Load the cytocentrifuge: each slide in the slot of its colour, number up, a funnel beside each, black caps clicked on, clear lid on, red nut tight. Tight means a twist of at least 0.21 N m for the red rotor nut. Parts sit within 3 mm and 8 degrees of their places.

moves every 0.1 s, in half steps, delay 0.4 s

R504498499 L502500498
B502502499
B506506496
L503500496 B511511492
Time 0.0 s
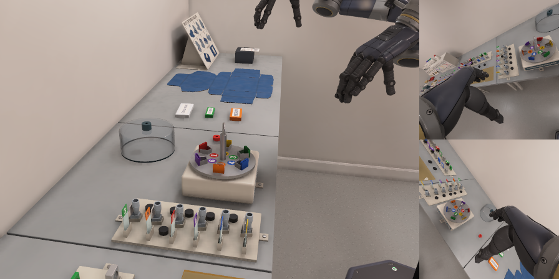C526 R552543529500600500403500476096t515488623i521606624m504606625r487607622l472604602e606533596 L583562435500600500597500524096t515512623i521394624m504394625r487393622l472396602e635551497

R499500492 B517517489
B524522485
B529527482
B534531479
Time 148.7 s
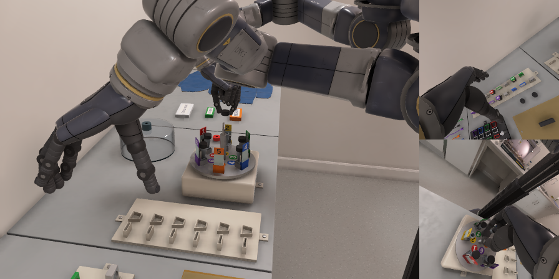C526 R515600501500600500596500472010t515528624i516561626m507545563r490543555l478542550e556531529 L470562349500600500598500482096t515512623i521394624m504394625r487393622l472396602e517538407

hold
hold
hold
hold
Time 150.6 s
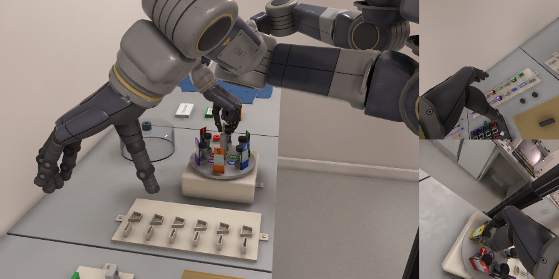C526 R516614502500600500598500482010t515528624i516561626m507545563r490543555l478542550e555538528 L469562349500600500598500482096t515512623i521394624m504394625r487393622l472396602e517538407

Rt501507498i501494498
R502498499t500501500i500499500
Rt500498500i500501500
Rt500497500i500502500
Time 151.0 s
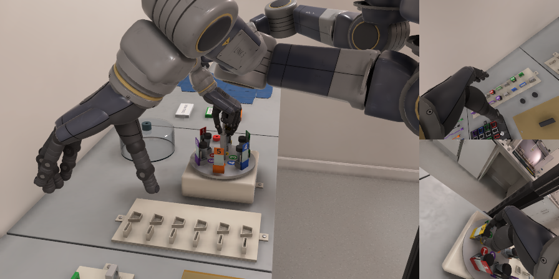C526 R515616502500600500598500482010t515528624i516561626m507545563r490543555l478542550e554539528 L469562349500600500598500482096t515512623i521394624m504394625r487393622l472396602e517538407

R501496498t500496500i500503500
R501492498t500493500i499510500m500500502r500499502l500499501
R501474498t500495500m500499505r501496504l501498505e498486501
R501456491t500498500m500500506r500499505l501499504e498474499 Le501498502
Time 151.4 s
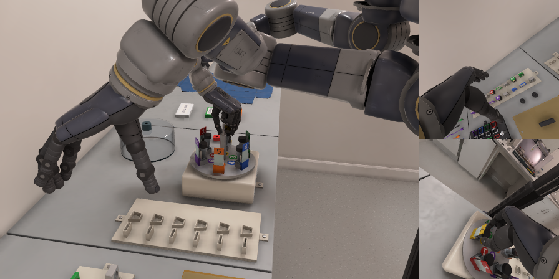C526 R515616502500600500598500482012t515527625i516562626m507545563r490543555l478542550e554539528 L469562349500600500598500482096t515512623i521394624m504394625r487393622l472396602e517538407

R497456470m499500506r500499503l501499506e487478491
R491464450m499500506r500501505e478484484
R492474454m500499504l500499504
R494480468
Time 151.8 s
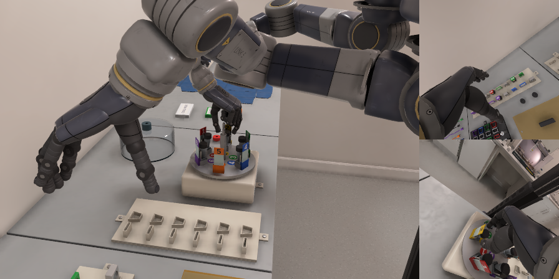C526 R515613502500600500598500482022t515520625i515570626m507544565r490541557l478541552e555537528 L469561349500600500598500482096t515512623i521394624m504394625r487393622l472396602e517538407

R497488484m500500501r500500502
Rl501500501
hold
Rm500500501r500499501
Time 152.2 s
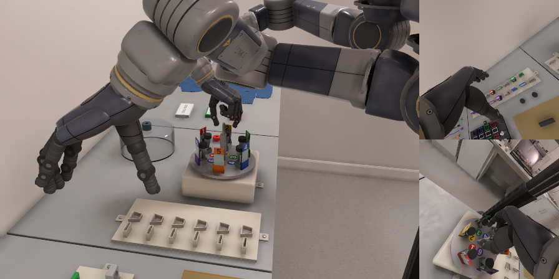C526 R514605494500600500598500482023t515521625i515573626m506544573r490541563l478540558e552533526 L470562349500600500598500482096t515512623i521394624m504394625r487393622l472396602e517538407

hold
hold
Rt504502500i500502500m500500501
Rt528514498i500519499m499500514r500499505l500499501
